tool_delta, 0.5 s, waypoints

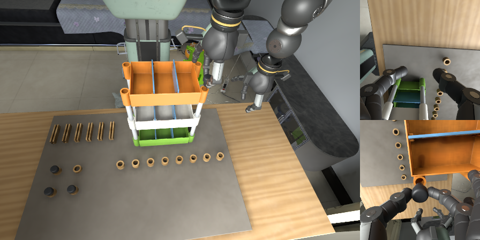R 105 330 369, 0 100 4, -13 -4 99, 19, tips 0 -20 145, 23 77 145, 0 18 146, -23 77 145. L 278 472 415, 0 100 0, 11 0 -99, 38, tips 0 29 145, 23 -103 129, 0 -27 147, -23 -102 129. Base. Camera 1458, 7 82 56, 100 -9 0

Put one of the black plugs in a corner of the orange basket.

R501500519499502500485t500511496i500501500m500484494r500500500 L500500500500500500499t500500500i500501500m500500500r500500500 B500500500
